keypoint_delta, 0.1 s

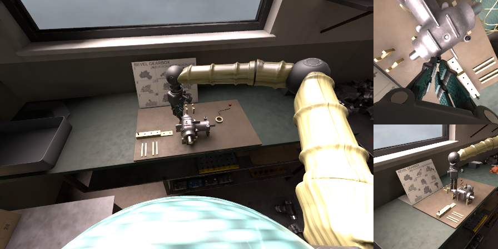R -50 597 607, 0 100 -1, -71 -1 -71, 9. Base. Head -2 49. Camera 735, 0 75 66, 100 0 0

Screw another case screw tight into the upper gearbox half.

R500511500495500495506501506
